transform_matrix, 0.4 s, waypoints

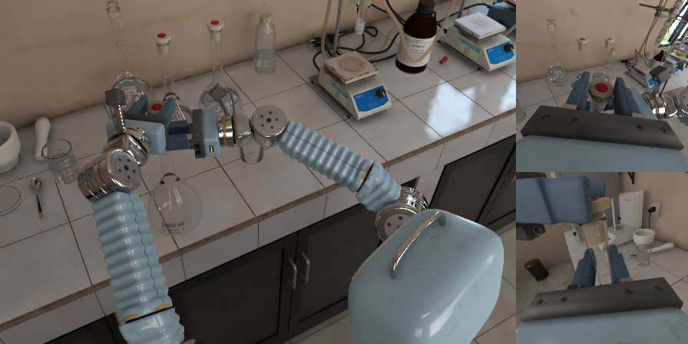R 572 157 274, 40 92 -5, 92 -40 0, 26. L 568 147 353, 78 -61 -15, -61 -79 -1, 41. Camera -173 334 939, 61 -33 -72, -48 -88 0
right matrix: 0.018 0.917 0.398 0.572 0.051 -0.399 0.916 0.157 0.999 0.004 -0.054 0.274; gripper: 0.026
left matrix: 0.116 -0.615 0.780 0.568 -0.101 -0.789 -0.607 0.147 0.988 -0.008 -0.153 0.353; gripper: 0.041

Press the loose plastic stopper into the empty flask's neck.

right matrix: 0.022 0.916 0.400 0.574 0.048 -0.400 0.915 0.156 0.999 -0.001 -0.053 0.274; gripper: 0.000
left matrix: 0.136 -0.615 0.777 0.570 -0.104 -0.788 -0.606 0.147 0.985 0.002 -0.171 0.354; gripper: 0.031
